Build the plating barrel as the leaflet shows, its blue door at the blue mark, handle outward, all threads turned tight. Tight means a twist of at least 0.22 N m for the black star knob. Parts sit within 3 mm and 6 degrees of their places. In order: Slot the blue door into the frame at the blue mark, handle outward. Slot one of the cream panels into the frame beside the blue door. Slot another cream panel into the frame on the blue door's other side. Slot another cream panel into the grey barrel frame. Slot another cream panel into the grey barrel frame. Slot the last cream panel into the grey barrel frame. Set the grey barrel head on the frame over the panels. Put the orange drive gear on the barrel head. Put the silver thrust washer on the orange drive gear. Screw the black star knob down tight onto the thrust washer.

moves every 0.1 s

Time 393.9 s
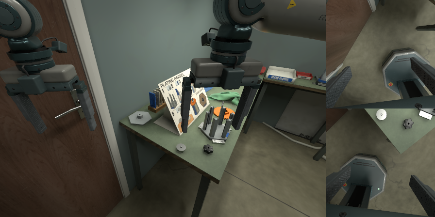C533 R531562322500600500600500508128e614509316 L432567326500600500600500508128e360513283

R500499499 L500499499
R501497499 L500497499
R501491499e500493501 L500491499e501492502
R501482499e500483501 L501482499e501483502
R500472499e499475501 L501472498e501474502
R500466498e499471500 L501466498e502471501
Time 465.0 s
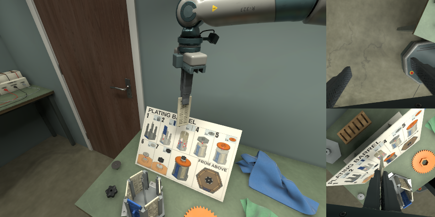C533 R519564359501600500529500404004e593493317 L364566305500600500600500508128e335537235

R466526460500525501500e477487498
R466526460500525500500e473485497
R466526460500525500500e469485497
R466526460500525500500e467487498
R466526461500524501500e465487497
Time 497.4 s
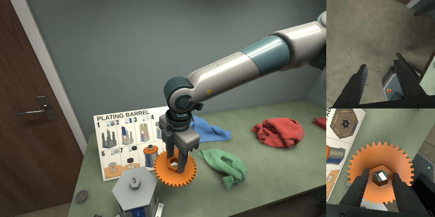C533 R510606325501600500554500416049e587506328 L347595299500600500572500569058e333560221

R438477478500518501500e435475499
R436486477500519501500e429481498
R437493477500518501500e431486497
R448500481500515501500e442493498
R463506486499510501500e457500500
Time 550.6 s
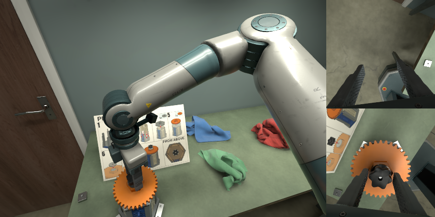C533 R477609314500600500566500425054e554513335 L359593305500600500572500569070e334553229

R501500499500427500500
R501499499500427500500e503523509
R501499499500426500500
R501499499500426500500
R501499499500426500500e501521507
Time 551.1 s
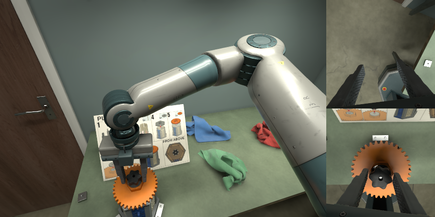C533 R477609314500600500598500520054e556522339 L359592305500600500572500569070e334553229

R501499499500427500500
R501499499500427500500
R501500499500427500500e500519506
R502500500501432500500
R501500499501443500500
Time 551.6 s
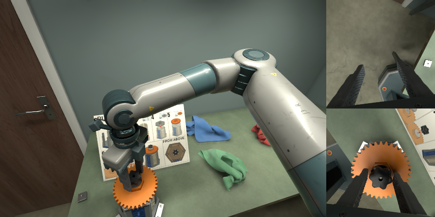C533 R477609314500600500534500594054e557530341 L359592305500600500572500569070e334553229

R501499499500460500500
R501499499500478500500
R501499499
hold
R501499499500500500460
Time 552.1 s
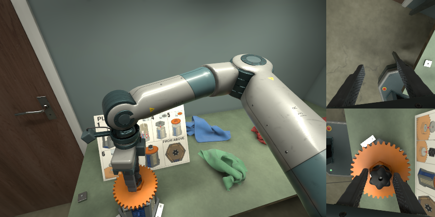C533 R477609314500600500499500600054e557533342 L359593305500600500572500569070e334553229

R501499499500500500460
R501499499500500500460
R501499499500500500490
R501499499500512500490
R501499499500534500490e498490497
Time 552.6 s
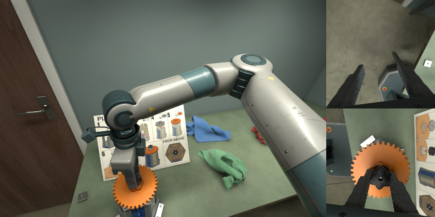C533 R477609314500600500501500600038e557533342 L359593305500600500572500569070e334553229

R501499499500554500500
R501499499500566500500
R501499499500570500500e498483495
R501499499500571500500
R501499499500571500500
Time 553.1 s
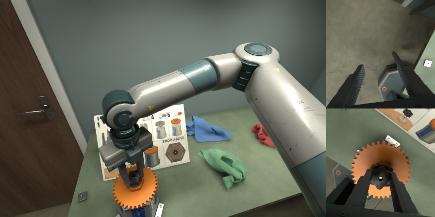C533 R477609314500600500583500556038e556526340 L359592305500600500572500569070e334553229

R501499499500571500500e496480493
R501499499500571500500
R501499499500571500500
R501499499500571500500e495480492
R501499499500572500500
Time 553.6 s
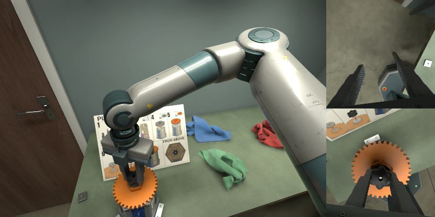C533 R477609314500600500592500460038e555518337 L359593305500600500572500569070e334553229

R501499499500572500500
R502499499500572500500e493477489
R502499499500571500500
R502499499500571500500
R502499499500559500500e492480488
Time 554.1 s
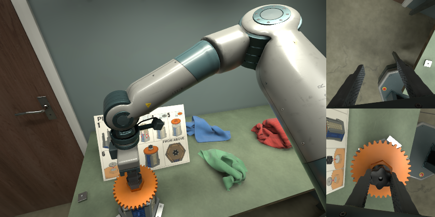C533 R477610314500600500515500401038e553509333 L359593305500600500572500569070e334553229

R501499499500538500500
hold
hold
hold
hold
R502499499500519500500
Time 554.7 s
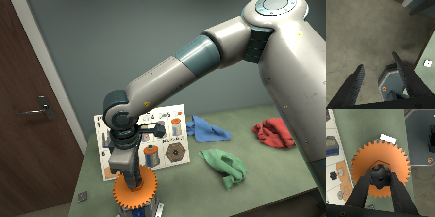C533 R477609314500600500492500400038e552505330 L359592305500600500572500569070e334553229

R502499499500539500500
R502499499500555500500e490480487
R502499499500560500500
R501499499500561500500
R501499499500561500500e486476481
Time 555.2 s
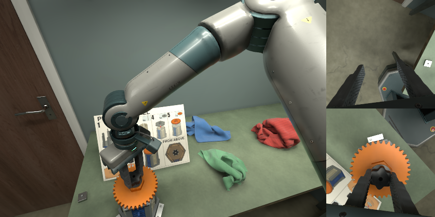C533 R477610314500600500431500427038e549498326 L359593305500600500572500569070e334553229

R501499499500562500500
R501498499500562500500
R501498499500562500500
R501498499500558500500
R501498499500543500500
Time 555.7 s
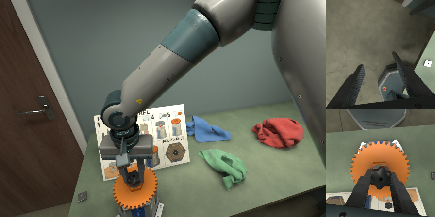C533 R477609314500600500400500505038e543487316 L359592305500600500572500569070e334553229

hold
hold
hold
hold
R501488499500501500532
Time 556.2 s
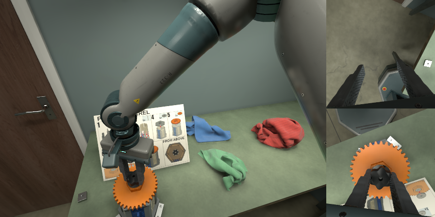C533 R477609314500600500403500525038e541485314 L359592305500600500572500569070e334553229

R501476499
R502460499
R502450499
R501444499
R501443499
